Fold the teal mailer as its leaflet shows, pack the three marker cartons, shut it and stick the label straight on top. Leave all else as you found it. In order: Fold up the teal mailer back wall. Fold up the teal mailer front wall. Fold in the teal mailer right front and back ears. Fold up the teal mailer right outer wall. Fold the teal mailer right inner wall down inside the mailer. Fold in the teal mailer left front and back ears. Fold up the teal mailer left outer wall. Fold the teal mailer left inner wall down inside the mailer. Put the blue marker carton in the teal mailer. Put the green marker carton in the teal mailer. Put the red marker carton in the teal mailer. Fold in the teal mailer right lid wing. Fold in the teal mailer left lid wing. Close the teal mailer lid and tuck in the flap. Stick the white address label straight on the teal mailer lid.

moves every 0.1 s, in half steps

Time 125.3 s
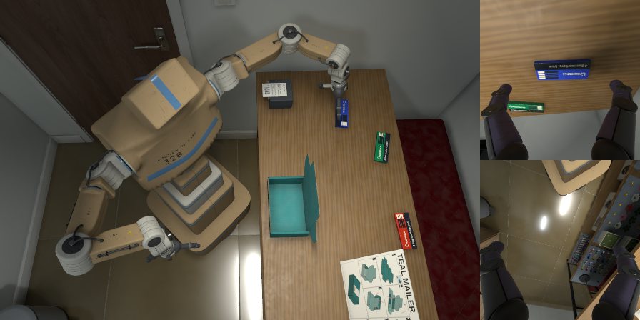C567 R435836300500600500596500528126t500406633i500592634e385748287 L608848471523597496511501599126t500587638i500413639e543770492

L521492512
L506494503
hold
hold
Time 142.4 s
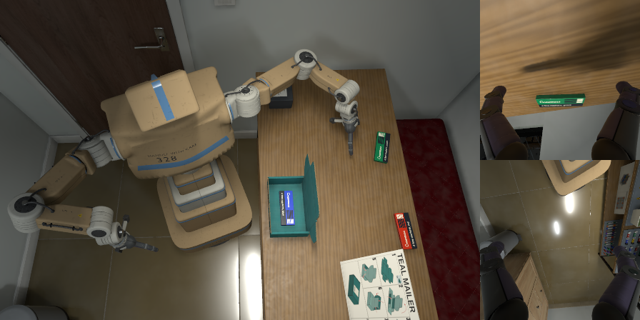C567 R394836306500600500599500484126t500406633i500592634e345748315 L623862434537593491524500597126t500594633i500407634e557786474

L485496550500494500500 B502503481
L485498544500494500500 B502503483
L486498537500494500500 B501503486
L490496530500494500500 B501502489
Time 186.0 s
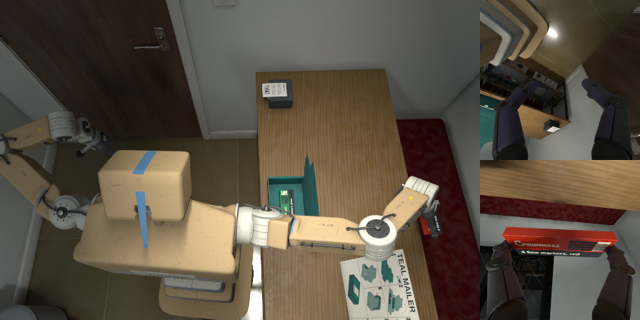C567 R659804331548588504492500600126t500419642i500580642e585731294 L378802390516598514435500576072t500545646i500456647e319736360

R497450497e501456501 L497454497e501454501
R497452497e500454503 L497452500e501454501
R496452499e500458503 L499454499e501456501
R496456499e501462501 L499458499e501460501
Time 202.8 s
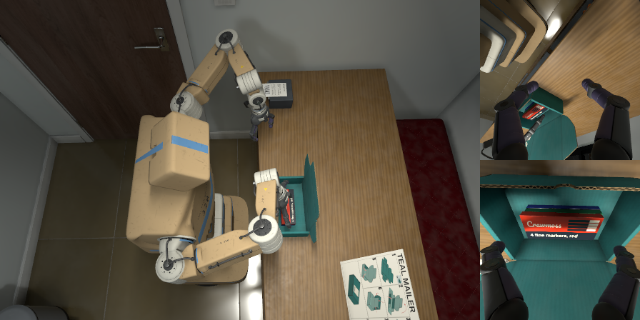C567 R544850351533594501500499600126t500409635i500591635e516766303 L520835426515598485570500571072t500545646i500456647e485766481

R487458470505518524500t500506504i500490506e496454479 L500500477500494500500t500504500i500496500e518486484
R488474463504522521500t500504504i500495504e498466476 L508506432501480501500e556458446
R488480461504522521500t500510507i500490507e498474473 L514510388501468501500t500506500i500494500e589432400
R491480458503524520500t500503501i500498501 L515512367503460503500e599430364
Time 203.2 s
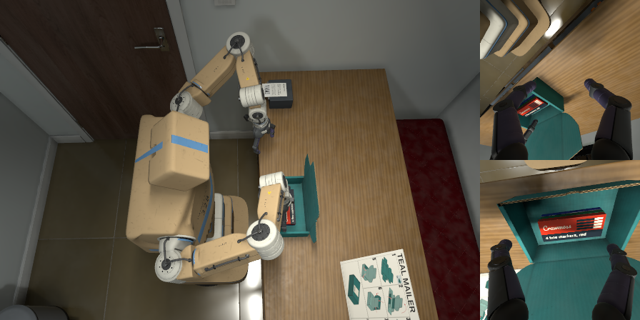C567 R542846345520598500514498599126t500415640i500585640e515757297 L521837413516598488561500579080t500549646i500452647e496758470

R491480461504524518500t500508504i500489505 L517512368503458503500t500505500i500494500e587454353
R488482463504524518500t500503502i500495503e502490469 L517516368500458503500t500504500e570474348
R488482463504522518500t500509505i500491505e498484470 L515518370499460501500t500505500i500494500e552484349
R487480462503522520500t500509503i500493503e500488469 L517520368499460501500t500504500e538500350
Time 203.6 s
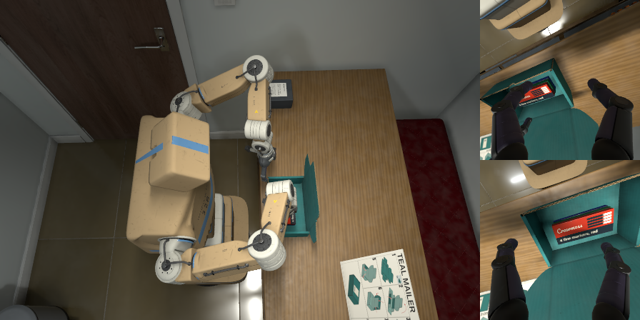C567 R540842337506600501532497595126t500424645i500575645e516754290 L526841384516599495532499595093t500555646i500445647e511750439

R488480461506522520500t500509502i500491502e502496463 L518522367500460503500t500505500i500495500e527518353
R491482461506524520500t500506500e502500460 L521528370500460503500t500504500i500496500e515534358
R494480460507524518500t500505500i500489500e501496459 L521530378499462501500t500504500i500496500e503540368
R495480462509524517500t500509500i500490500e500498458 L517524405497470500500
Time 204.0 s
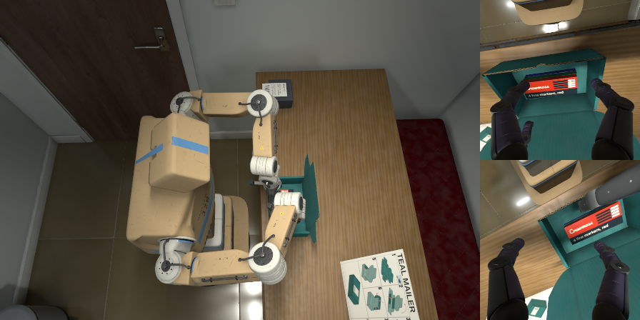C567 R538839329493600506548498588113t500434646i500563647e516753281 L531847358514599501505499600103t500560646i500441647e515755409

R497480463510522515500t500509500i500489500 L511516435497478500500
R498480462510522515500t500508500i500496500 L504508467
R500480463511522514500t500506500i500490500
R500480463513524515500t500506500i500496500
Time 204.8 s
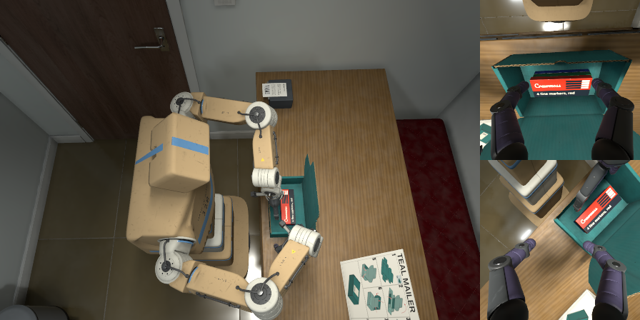C567 R539831313478594528575498566075t500453646i500544647e513755259 L532849352514599500498500600104t500561646i500440647e514759400

R507474467526530511500t500507500i500490500
R512468470537538508500t500507500i500495500
R518464476548546505500t500507500i500496500
R525460480559554499500t500501500i500497500
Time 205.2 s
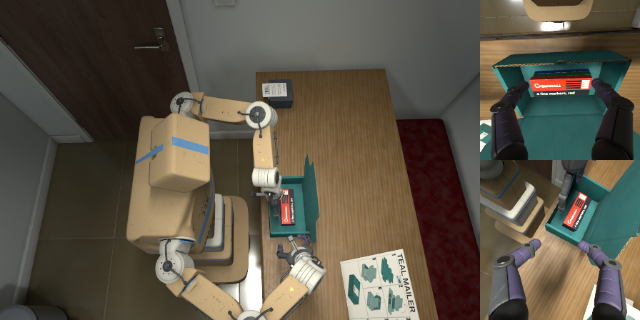C567 R542825308486580559591486540059t500461646i500537647e506763240 L532849352514599500498500600104t500561646i500440647e514759400

R530458484565556496500t500504499i500490498e414580388
R537454488568556499500t500504500i500498500
R547450495565548505500t500506499i500494499
R562450508558528518500t500504500i500501501
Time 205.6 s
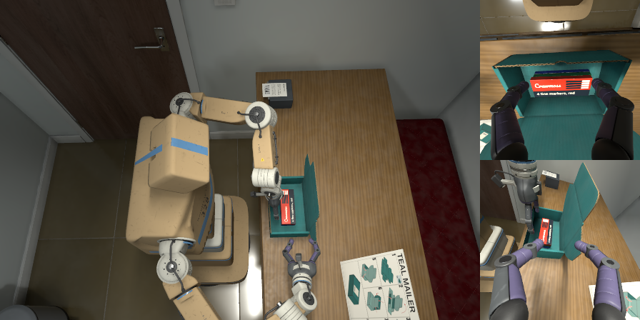C567 R552815307512546588598481497049t500466646i500531646e490778221 L532849352514599500498500600104t500561646i500440647e514759400

R574454519550510526500t500503499i500494499
R568464525536498526500t500508499i500487498 L500498503
R550474521524494521500t500503500i500496500
R523484514513496510500t500500501i500504501
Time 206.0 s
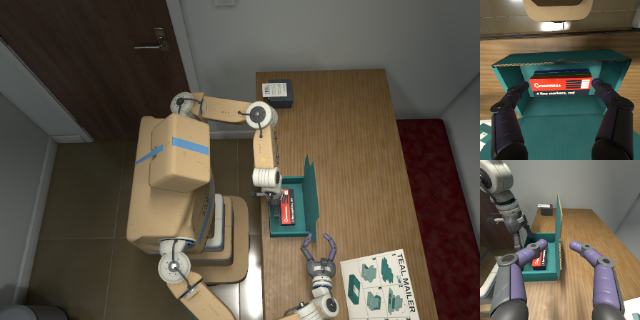C567 R564808311504527596600500495036t500471645i500524646e500783230 L532849352514599500498500600104t500561646i500440647e514759400

R504492507t500497501
hold
R497496503500500500500
hold
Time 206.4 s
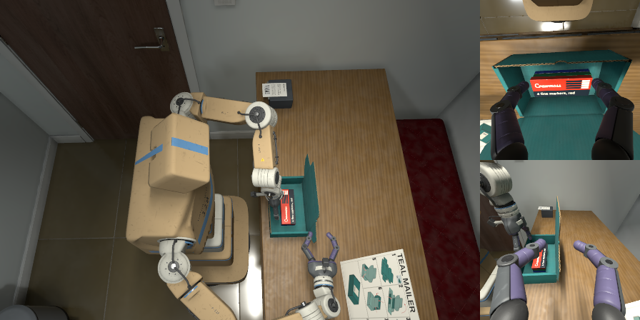C567 R565807311504526597600500496045t500469646i500530646e501783231 L532849352514599501498500600104t500561646i500440647e514758400

Ri500501500
hold
hold
R494498503
L499498504
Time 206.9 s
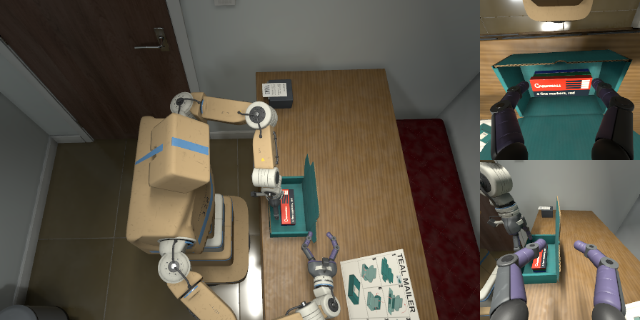C567 R564808311504526597600500496045t500469646i500531646e501783231 L532849352514599500498500600104t500561646i500440647e514758400

R494496503
hold
hold
L497502503
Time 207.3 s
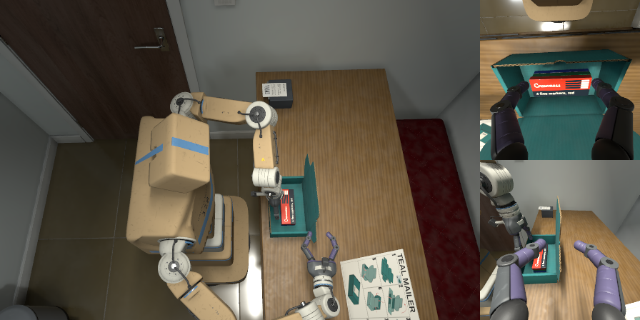C567 R564807311504526597600500496045t500469646i500531646e501783231 L532849352514599500498500600104t500561646i500440647e514759400

L499532501
R497498509 L499564501
R499498533 L500580503
R498496559t500501500i500499500 L500578503
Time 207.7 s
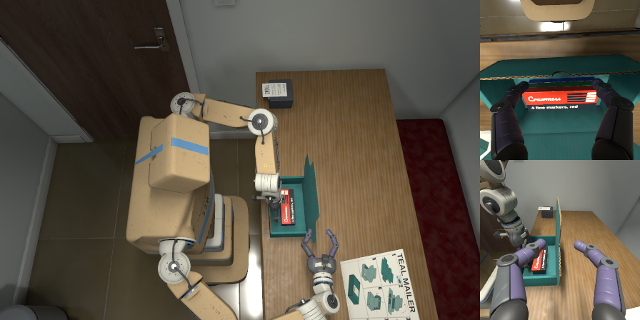C567 R564808315504526597600500496045t500469646i500531646e501784232 L533863352514599501498499600104t500561646i500440647e515766399

R497496575t500504499i500493499 L499562504
R497496575t500504500i500496500 L497546503
R498498562t500506500i500495500e522504527 L497532503
R496496544t500508498i500488497 L497522500
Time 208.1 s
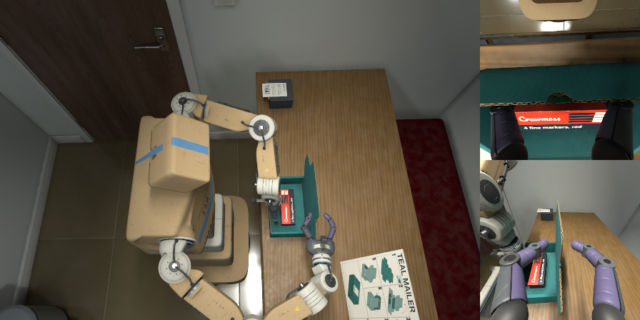C567 R564808328504526596600500496037t500473646i500526646e505785237 L533871352514599500498500600104t500561646i500440646e516774398

R496496524t500503500i500496500 L499516501i500499500
R500498508t500503501i500497501 L497514503
Ri500499502 Lt500499500
Rt500504501i500497501 Li500498501
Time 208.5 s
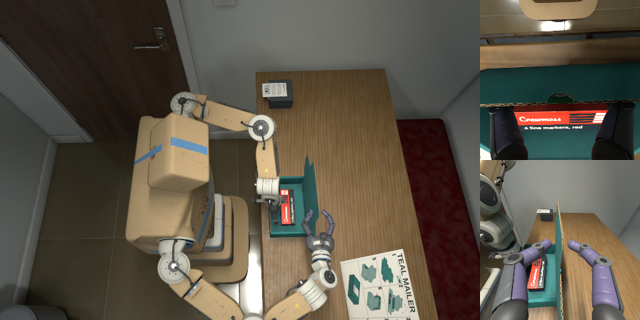C567 R564808330504526596600500496025t500478646i500520647e506786238 L533871352514599500498500600105t500562646i500441646e516774398

Rt500505500i500495500 Li500497501
Rt500506500i500495500 L497514503
Rt500506500i500495500 Li500497501
Rt500505500i500495500
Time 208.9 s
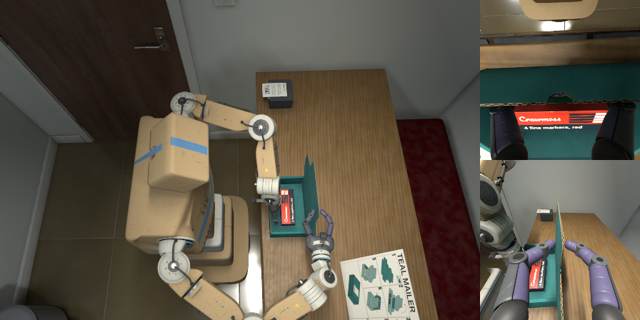C567 R564807331504526596600500496013t500485646i500515647e506786238 L533871352514599499498501600105t500562645i500441646e516774398

Rt500506500i500495500 Lt500498501i500496501
Rt500506500i500495500
Rt500506500i500495500
Rt500506500i500494500
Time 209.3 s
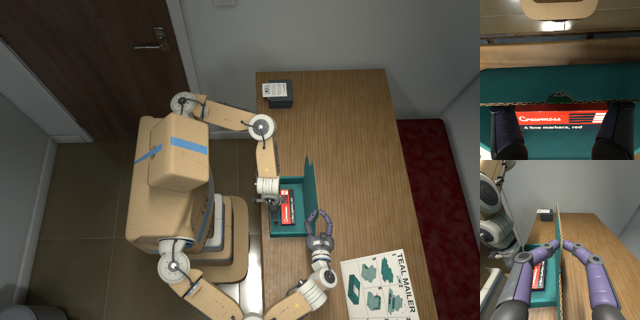C567 R564807331504526596600500496001t500492646i500510647e506786238 L533871352514599499498501600104t500562646i500441647e516774398

Rt500504500i500497500 Lt500498501i500495500
Rt500511494i500484491
Rt500520487i500469480
Rt500526482i500461471 Li500494500
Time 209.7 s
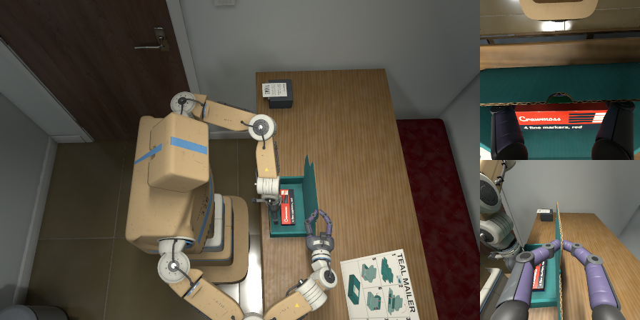C567 R564808331504526596600500496000t500495645i500508646e506786238 L533871352514599499498501600104t500562646i500440647e516774398

Ri500462473 Lt500498501
Lt500498501i500494500
Lt500498501
Li500494500
hold
R497498500501500496500 Li500493499
R486500500501500473500
R475502500499500449500
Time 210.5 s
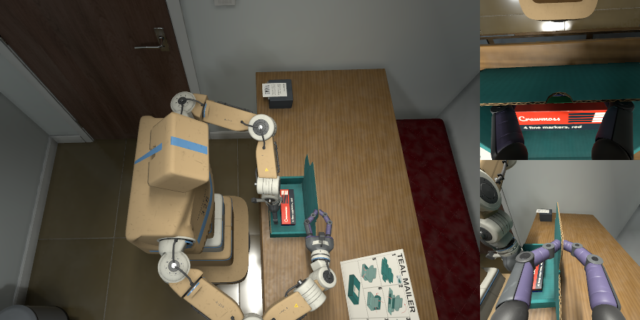C567 R564808331506525597600492496000t500495645i500508646e505787237 L533871352514599500498501600104t500561646i500440647e516774398

R469506498499500435500
R470510499501500431500
R472516500502500429500 Lt500499500
R473522499502500426500e469522475
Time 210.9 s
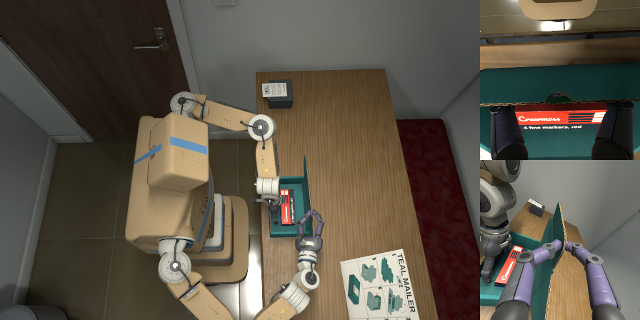C567 R558809331517518597584447495000t500496645i500509646e498791229 L533871352514599500498500600104t500561646i500440647e516774398

R476528499501500428500 Li500493499
R479534499499502429500t500523485
R482540499499502429500
R487542499499500429500
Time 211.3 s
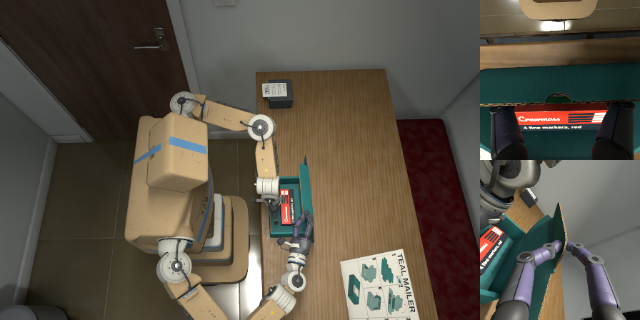C567 R554813331524506597548412493000t500496644i500509646e493796226 L533871352514599500498500600105t500561646i500439646e516774398

R490540499499500426500
R493538499501502428500
R497536500501502431500t500522486i500460471
R501534499499502435500
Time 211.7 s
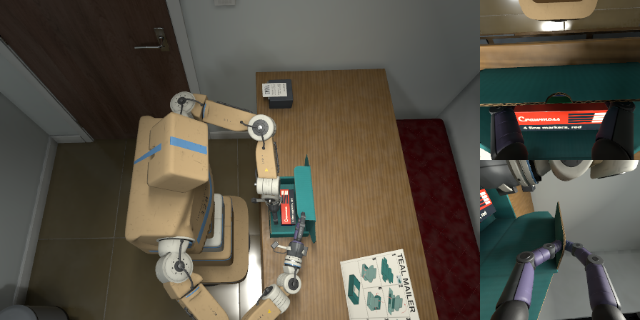C567 R552819331523492597499400492000t500496644i500509646e492804229 L533871352514599500498500600105t500561646i500439646e516774398

R503532500498500439500e514524525
R504526499499500446500t500517490i500468481e514520525
Rt500506497i500488495 Lt500500501
R499504499499502499500t500499500i500501500 Li500494500
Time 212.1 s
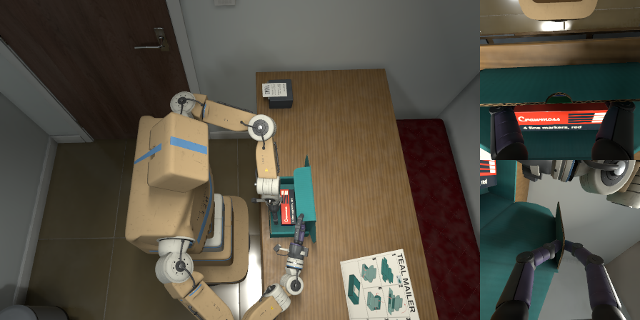C567 R553823330519484597465407492000t500495645i500509646e494808233 L533871352514599500498500600105t500561646i500439646e516774398

R497494500499502518500t500497500i500503500
R494490500499500527500t500500499i500499499
R493486499499500533500t500498500i500499499
R493484496499500535500t500493500i500502498
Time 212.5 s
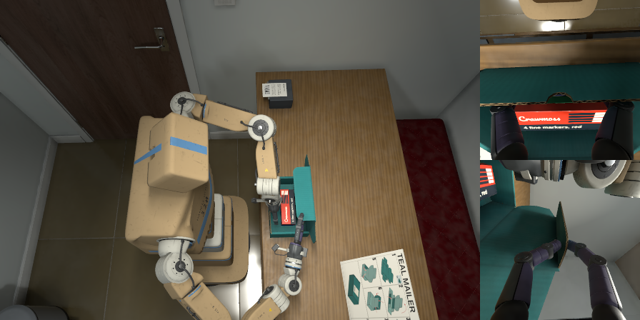C567 R552822330521488597478403492004t500494644i500515648e493806230 L533871352514599500498500600105t500561646i500439647e516774398

R494480489499500541500t500486501i500509498
R491480483501498545500t500491501i500504498
R491478475499498547500t500487501i500510498 Lt500500499
R494478463498500545500i500508499 Li500494499
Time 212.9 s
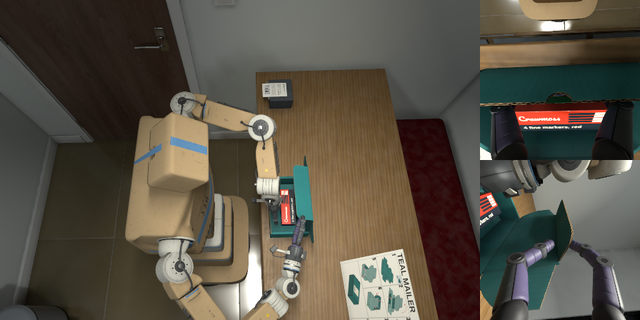C567 R551818326524496597512401493025t500481645i500523646e489801225 L533871352514599500498500600105t500561646i500439647e516774398

R499478443499500541500t500489500i500512499
R506480428500500540500t500492500i500506501
R525488429502502544500t500493500 Lt500500501
R540494442501504551500t500494500i500502501e504476496
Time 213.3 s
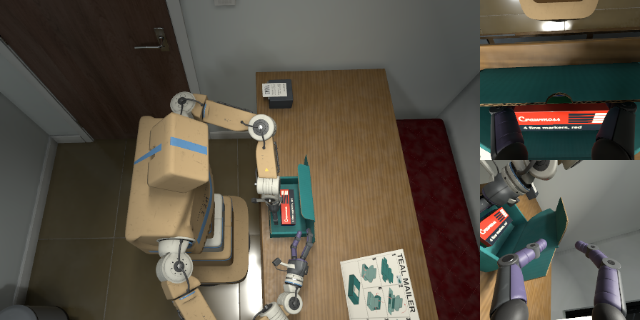C567 R553815313525504597541409493047t500469646i500533646e484795220 L533871352514599499498501600106t500562645i500439646e516774398

R562502457502508561500e526484511
R577508472504510565500t500495500i500504500e546492528 Lt500499501i500495500
R585512479504512568500
R582516482504514571500t500496500i500504500 Lt500499501
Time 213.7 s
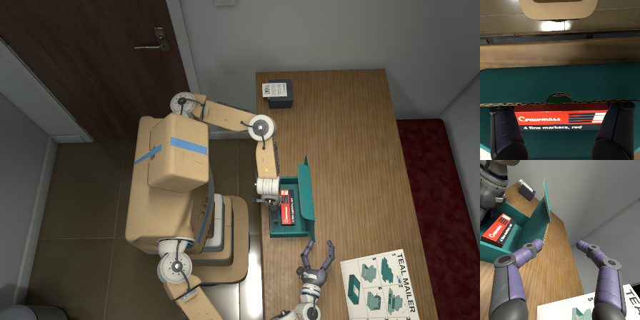C567 R568818305527514595577437488056t500463646i500536646e492793224 L533871352514599500498501600106t500561646i500439646e516774398

R566532489502514569500i500503500
R551552499501512571500t500496500i500504500 Li500496500
R533578512498510571500
R516588521498508565500
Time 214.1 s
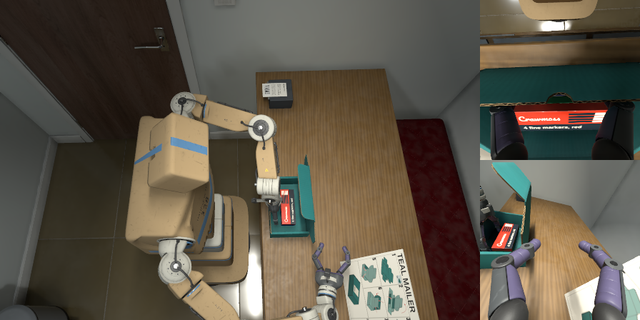C567 R580829304524526594596483480063t500459646i500539646e503793236 L533871352514599500498500600106t500561646i500439647e516774398

R503560517498504540500
R497524509499502516500
hold
Li500497500
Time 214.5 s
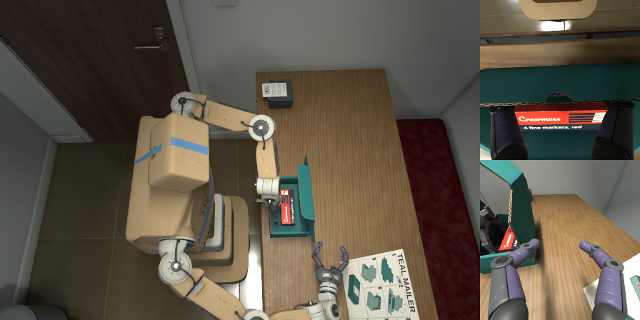C567 R580837306520530593598500479065t500459646i500540646e507795241 L533871352514599500498500600106t500561646i500439647e516774398

Lt500499501
hold
R501498501
hold
hold
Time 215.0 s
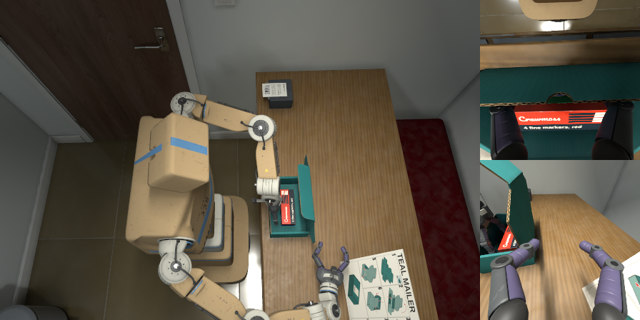C567 R581837306521530593598500478065t500459646i500540646e507795242 L533871352514599500498500600106t500561646i500439646e516774398

R497498503
hold
Lt500499500i500498500
R489502506
R470508513
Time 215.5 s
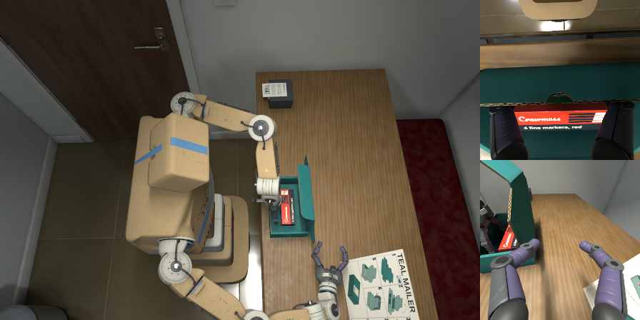C567 R579838307521531593598500478065t500459646i500540646e507795241 L533871352514599500498500600106t500561646i500439646e516774398

R455508515500498500500
R449502512500494500500
R449500515500490500500
R451500522500486500500
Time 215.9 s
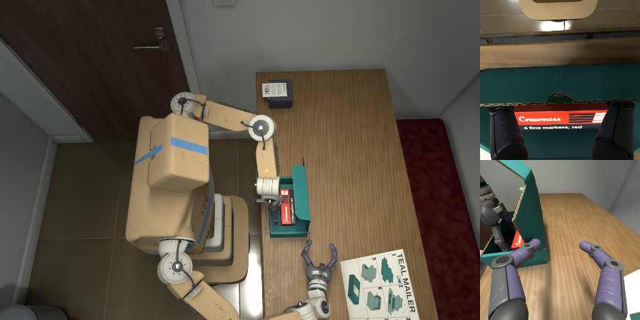C567 R569839309516531594599500483063t500461646i500540646e501797235 L533871352514599500498500600106t500562646i500439646e516774398

R457500530500484500500t500498501 Li500498501
R464498540500484500500t500497501
R471496547500484500500t500497501e517492517 Lt500498501
R477496553500484500500
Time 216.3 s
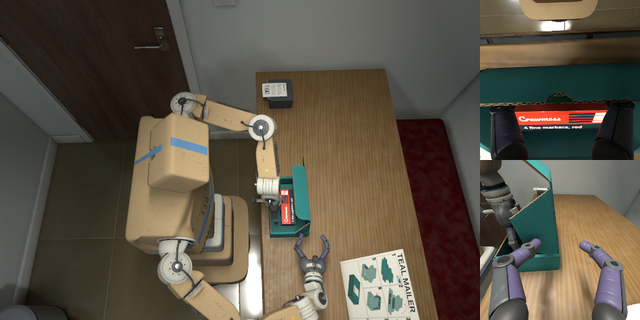C567 R563839317506531595600500494063t500461646i500540646e502797236 L533871352514599500498501600106t500562646i500439647e516774398

R484496551500486500500t500502500i500496500 Li500498501
R491496550500490500500t500510498i500485498
R495496545500492500500t500518496i500474495
R496498538500494500500t500528492i500462487 Li500499500
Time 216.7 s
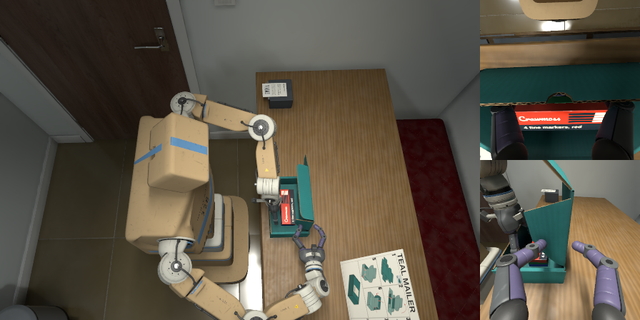C567 R561839326498531595600500502032t500474644i500522643e506796241 L533871352514599500498501600106t500562646i500439647e516774398

R500498531t500523494i500470490
R500498525t500492504i500512505 Lt500496501i500503501
R500496525500500500500t500491505i500511507 Lt500492501i500510502
R500496525t500494503i500505504
